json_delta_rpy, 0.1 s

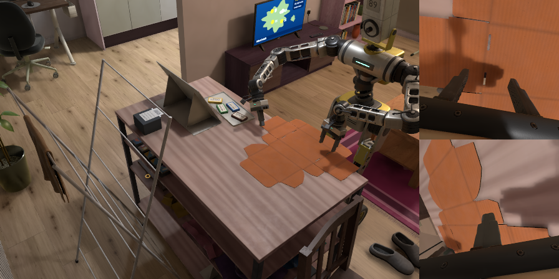R 549 -226 929, 22 56 -80, -10 -80 -59, 0. L 415 95 922, 15 -2 -99, -12 -99 0, 70. Base. Camera 1688 813 2058, -47 -62 -63, -79 61 -1

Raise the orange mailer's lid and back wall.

{"right": {"position": {"x": 3.4, "y": 0.6, "z": 4.9}, "rotation": {"roll": 5.4, "pitch": -1.6, "yaw": -1.4}}, "left": {"position": {"x": -18.7, "y": -18.0, "z": -0.5}, "rotation": {"roll": -0.1, "pitch": -1.3, "yaw": -0.9}}}
